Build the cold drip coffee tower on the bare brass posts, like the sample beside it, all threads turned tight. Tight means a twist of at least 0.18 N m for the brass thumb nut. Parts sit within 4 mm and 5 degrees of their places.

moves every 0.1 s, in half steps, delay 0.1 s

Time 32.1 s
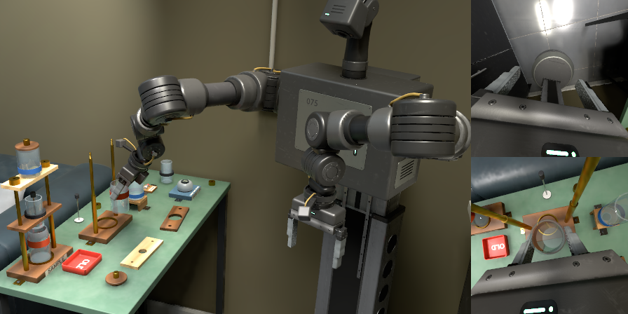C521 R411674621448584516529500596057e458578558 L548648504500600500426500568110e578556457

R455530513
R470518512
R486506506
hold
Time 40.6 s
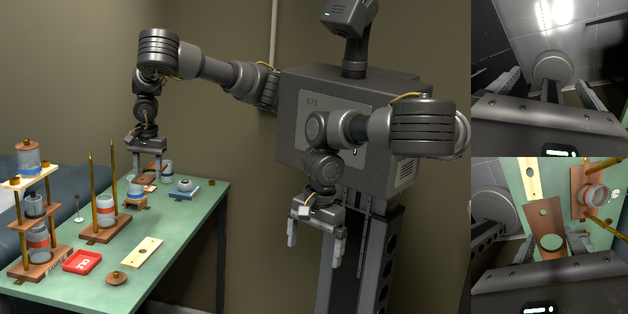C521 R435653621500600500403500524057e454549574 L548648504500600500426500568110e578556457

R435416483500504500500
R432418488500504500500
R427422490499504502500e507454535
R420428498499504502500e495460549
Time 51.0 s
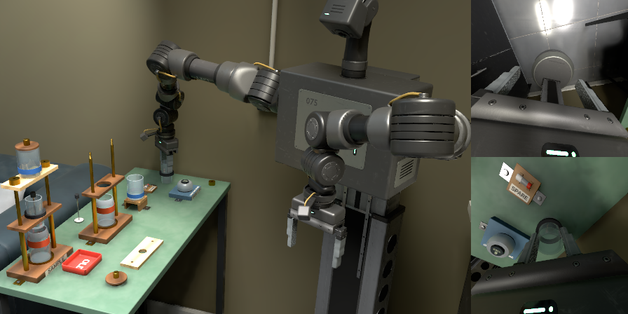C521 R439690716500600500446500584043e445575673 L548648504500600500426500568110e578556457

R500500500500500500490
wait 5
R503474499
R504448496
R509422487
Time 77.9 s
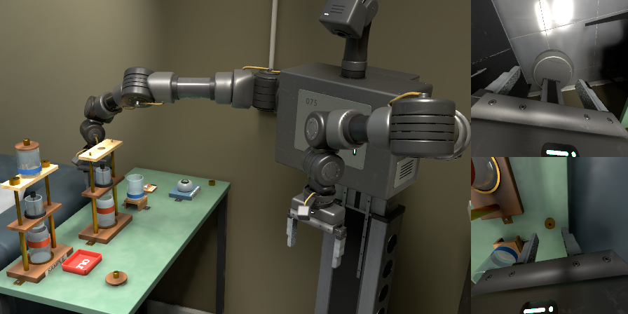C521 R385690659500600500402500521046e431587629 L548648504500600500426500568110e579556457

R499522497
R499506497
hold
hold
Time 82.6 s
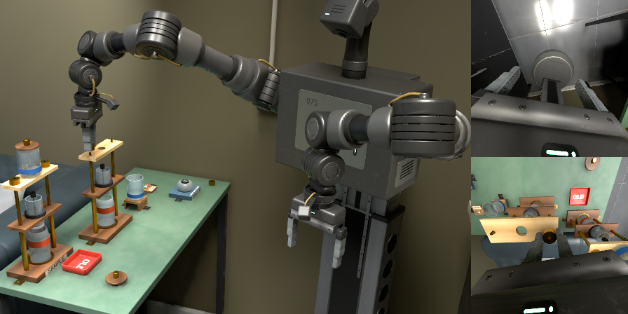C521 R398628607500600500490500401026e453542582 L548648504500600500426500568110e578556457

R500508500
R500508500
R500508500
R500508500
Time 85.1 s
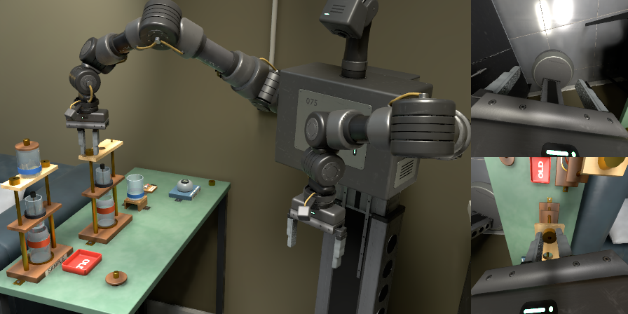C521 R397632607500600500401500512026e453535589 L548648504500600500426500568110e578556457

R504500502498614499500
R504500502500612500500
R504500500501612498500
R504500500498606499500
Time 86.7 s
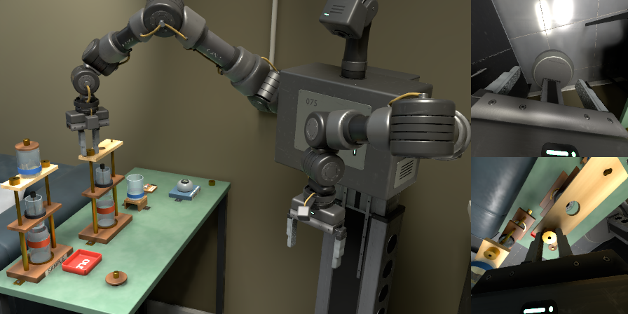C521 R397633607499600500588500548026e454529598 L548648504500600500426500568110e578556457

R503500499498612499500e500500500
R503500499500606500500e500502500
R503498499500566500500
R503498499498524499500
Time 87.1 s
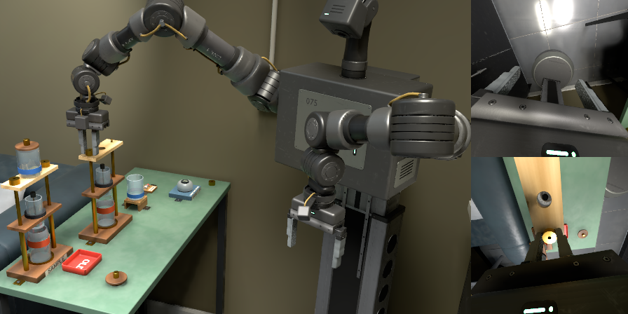C521 R397633607499600500595501469026e454529597 L548648504500600500426500568110e578556457

hold
hold
R503500499500498500510
R503500499500498500509
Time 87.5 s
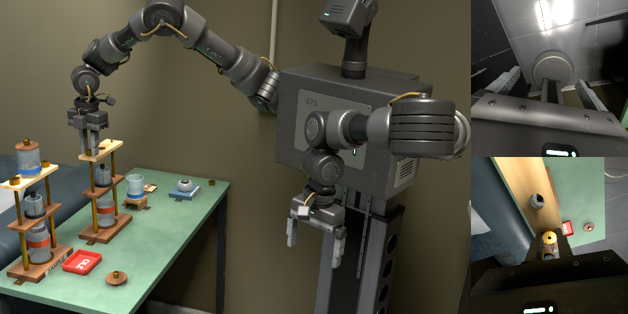C521 R397633607500600500591500459026e454528598 L548648504500600500426500568110e579556457

hold
hold
R498500499500492500500
R498500499500456500500
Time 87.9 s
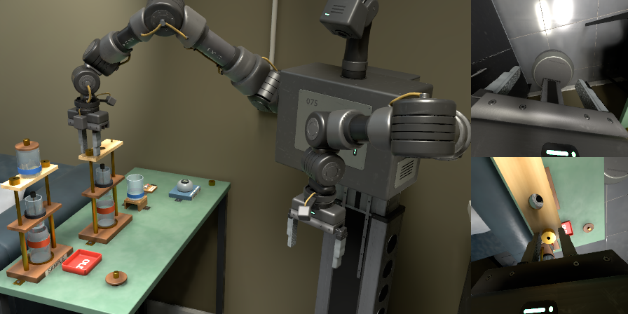C521 R397633607500600500591500460035e454528598 L548648504500600500426500568110e579556457

R500498500500418500500
R500498500500400500500
R502500501500396500500
R500500500500396500500
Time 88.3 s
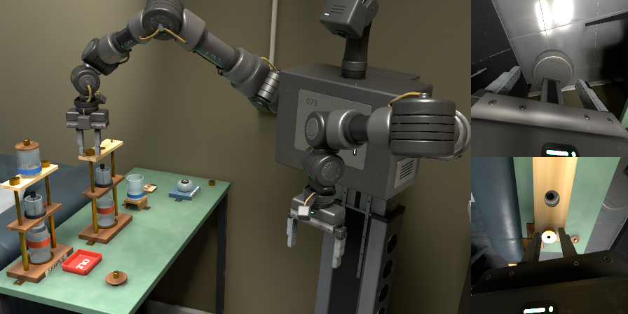C521 R397633607500600500600500510035e454531594 L548648504500600500426500568110e578556457

R500500500500394500500
R500500500500394500500
R502500501500394500500
R500500500499396502500
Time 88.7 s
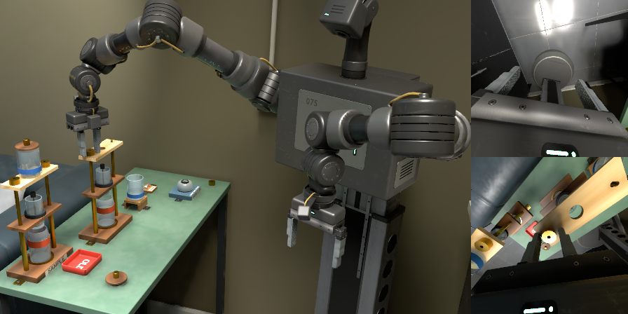C521 R397633607500600500563500577035e453536589 L548648504500600500426500568110e578556457

R500500500499396502500
R500500500500396500500
R502500501500394500500
R500500500500394500500
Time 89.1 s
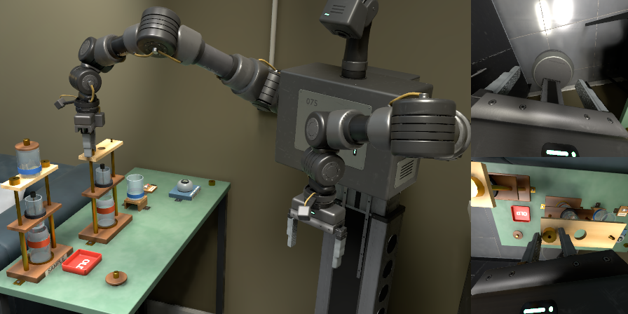C521 R397633607500600500491500600035e452541584 L548648504500600500426500568110e578556457

R500500500500396500500
R500500500500396500500e496518489
R502500501500396500500e499502497
R500500500500396500500
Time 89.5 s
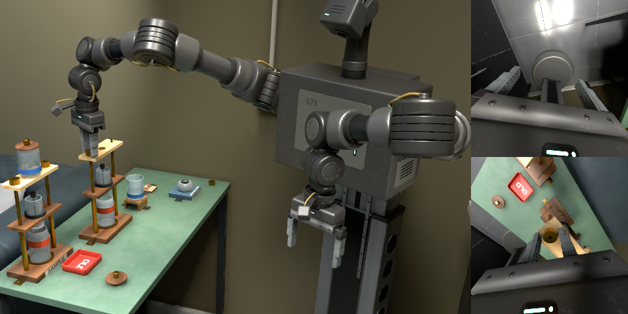C521 R397633607500600500423500564035e451546581 L548648504500600500426500568110e578556457

R500498500499396502500e500498500
R500500500500396500500e501496503
R502498501500396500500e502492505
R502500501500394500500
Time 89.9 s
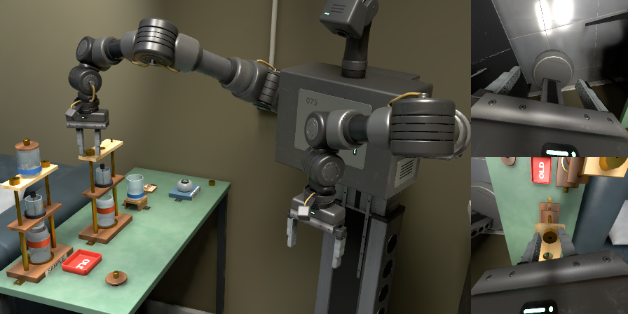C521 R397633607500600500400500491035e451546581 L548648504500600500426500568110e578556457

R500500500500394500500e500500500
R500500500500394500500e500500500
R500498500500396500500e501496503
R500500500500396500500e501496503
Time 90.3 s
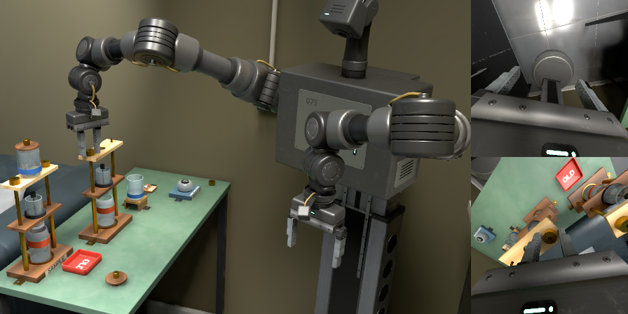C521 R397633607500600500436500423035e451546581 L548648504500600500426500568110e578556457

R500500500500402500500e502498501
R502500501500438500500
R500500500500478500500
hold
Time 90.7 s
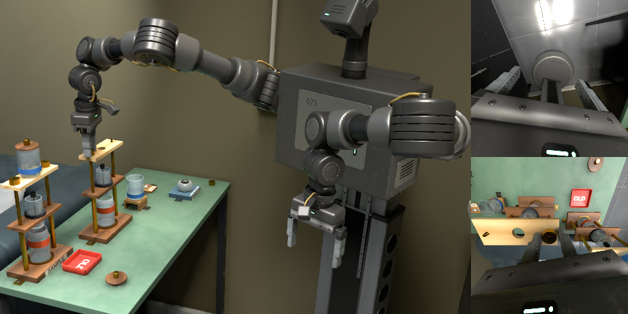C521 R397633607500600500496500400035e451546581 L548648504500600500426500568110e578556457

R500500500500500500465
hold
hold
hold
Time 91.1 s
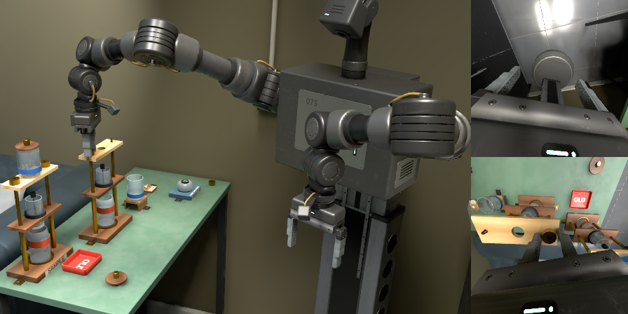C521 R397633607500600500498500400031e451546581 L548648504500600500426500568110e579556457

hold
hold
R500500500500508500500
R500500500500546500500
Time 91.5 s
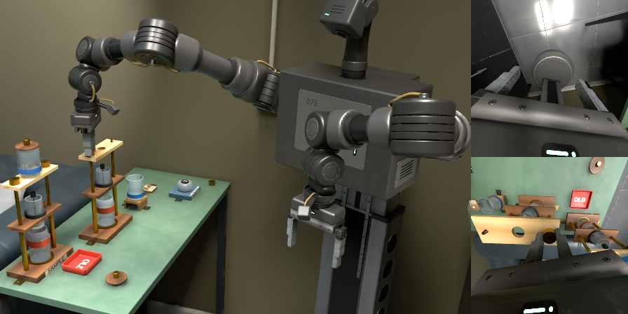C521 R397633607500600500497500400024e451546581 L548648504500600500426500568110e578556457

R500500500500588500500
R500500500500608500500e505472516
R500500500500612500500
R502500501500612500500
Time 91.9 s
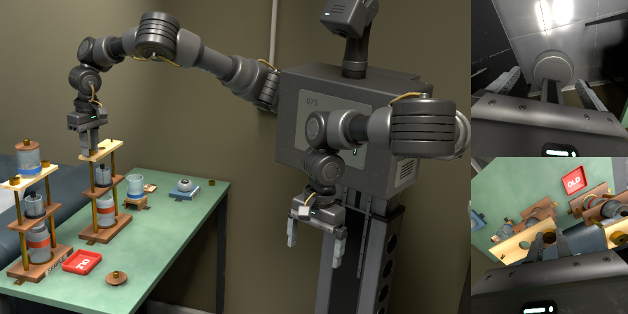C521 R397633607500600500437500422024e452542583 L548648504500600500426500568110e578556457

R502500501500612500500
R502500501500612500500e506472523
R502500501500612500500
R502500501498612499500
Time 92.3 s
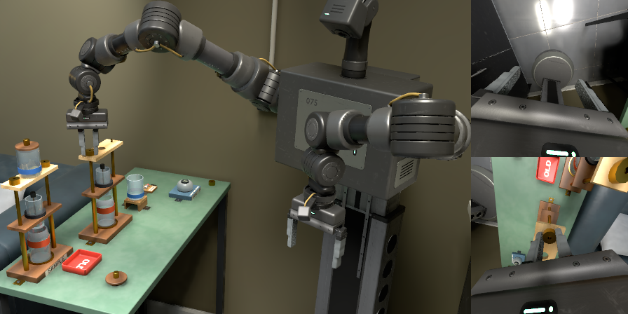C521 R397633607500600500400500494024e453537587 L548648504500600500426500568110e578556457

R502500501498612499500
R504500502500614500500
R504500502500612500500e505476530
R504500502500612500500
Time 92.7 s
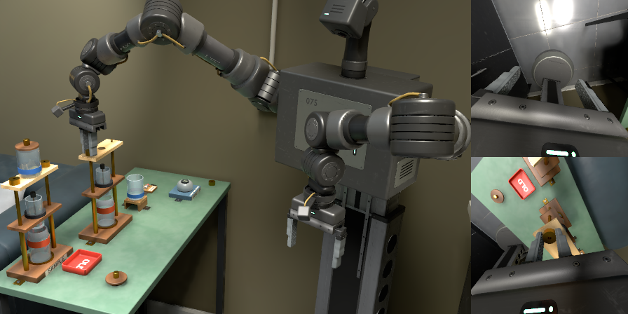C521 R397633607500600500429500570024e454533592 L548648504500600500426500568110e578556457

R504500500500612500500
R504500500500612500500e502490514
R504500500498612499500e500498504
R504500500498612499500e499500502
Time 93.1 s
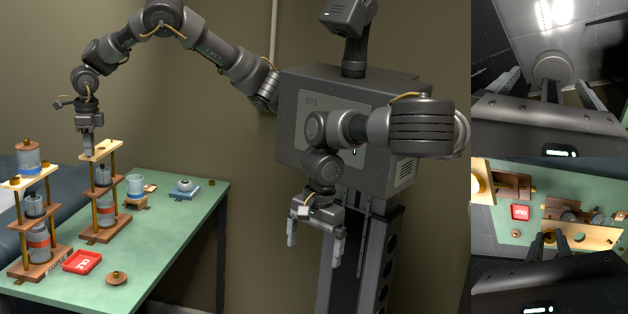C521 R397633607500600500504500600024e454529597 L548648504500600500426500568110e578556457

R504500500500612500500e501498503
R504500500500612500500e500500500
R504500500498612499500e500502496
R504500497498612499500
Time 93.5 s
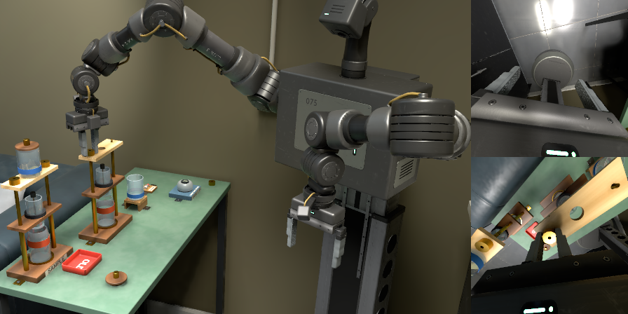C521 R397633607500600500577500564024e454529597 L548648504500600500426500568110e578556457

R504500497500612500500e501498503
R504500497498612499500e500502496
R503500499498612499500
R503500499500612500500
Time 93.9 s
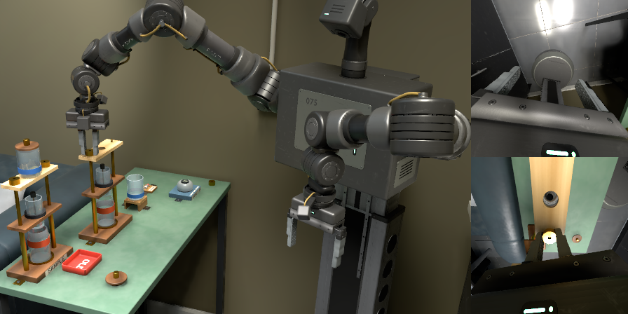C521 R397633607500600500599500485024e454529597 L548648504500600500426500568110e578556457

R503500499500604500500
R501500498498564499500
R501500498498524499500
hold
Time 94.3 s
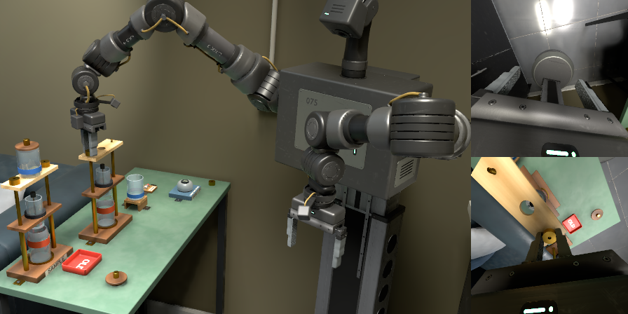C521 R397633607500600500573500432024e454527602 L548648504500600500426500568110e578556457

hold
R501500498500498500511
hold
hold
hold
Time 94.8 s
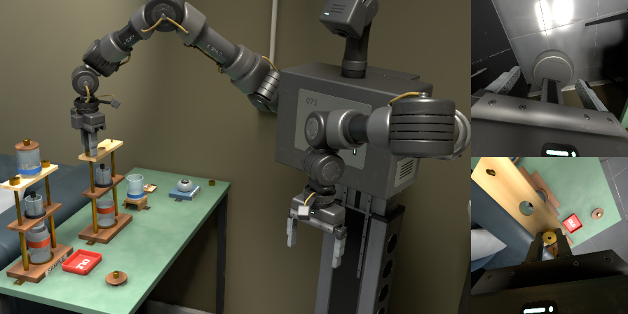C521 R397633607500600500573500431032e454527602 L548648504500600500426500568110e578556457

R500498500500494500500
R500498500500458500500
R502500501500418500500
R500500500500398500500
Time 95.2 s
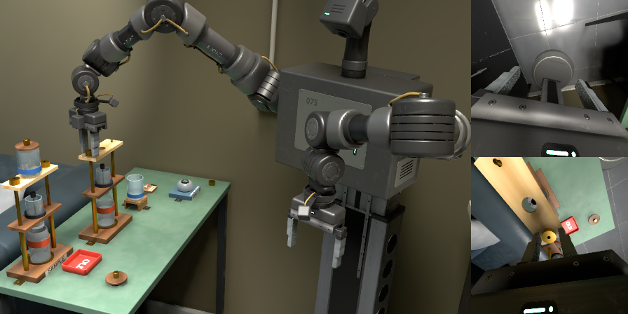C521 R397633607500600500586500448035e454527601 L548648504500600500426500568110e578556457

R500500500500394500500
R500500500500394500500
R500500500500394500500
R500500500500396500500
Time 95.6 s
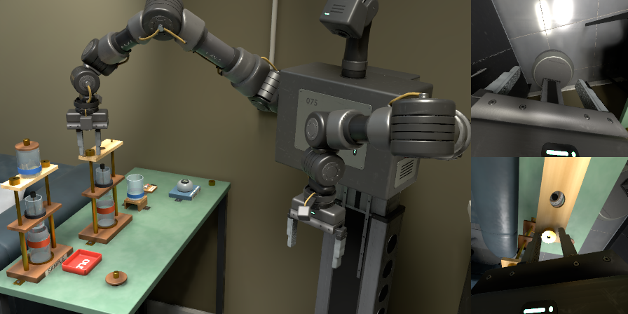C521 R397633607500600500597500525035e454530594 L548648504500600500426500568110e578556457

R500500500500396500500
R500500500500396500500
R502500501500394500500
R500500500500396500500
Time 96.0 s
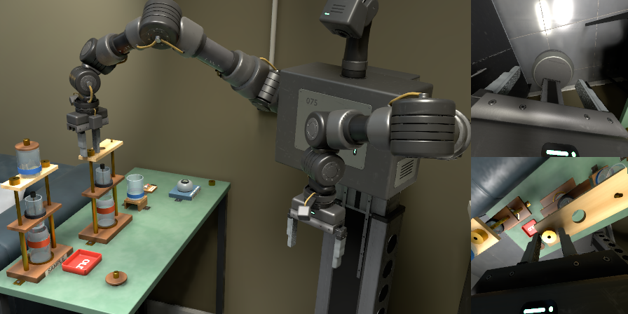C521 R397633607500600500551500586035e453535589 L548648504500600500426500568110e578556457

R500498500500396500500
R500500500500394500500
R500500500500394500500
R500500500500396500500
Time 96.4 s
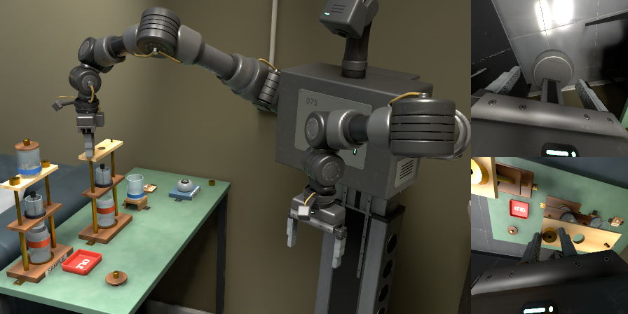C521 R397633607500600500476500597035e452540584 L548648504500600500426500568110e578556457

R502500501498396499500
R502500501498396499500e495518493
R499500502500396500500
R500500500500396500500e499504497
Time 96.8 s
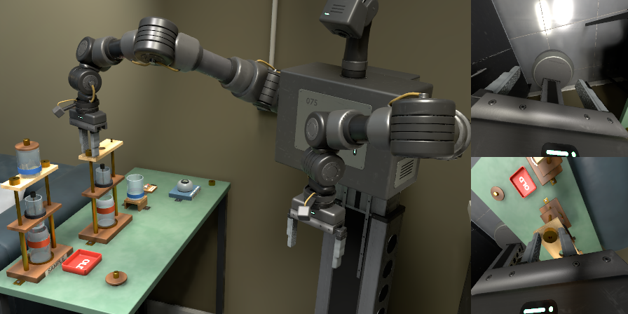C521 R397633607500600500414500551035e451545581 L548648504500600500426500568110e578556457

R500500500500394500500e499500502
R502498501499394502500e501496503
R502500501500394500500e502496501
R500498500500396500500e500500500
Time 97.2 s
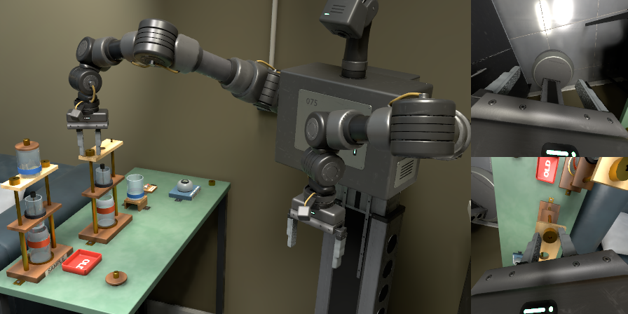C521 R397633607500600500403500476035e451546581 L548648504500600500426500568110e578556457

R500500500500402500500e500502500
R500500500500440500500
R500500500500478500500
R500500500
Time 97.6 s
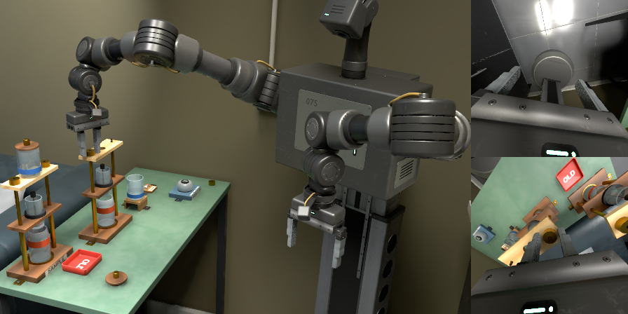C521 R397633607500600500431500428035e451546581 L548648504500600500426500568110e578556457

R500500500500500500465
hold
hold
hold
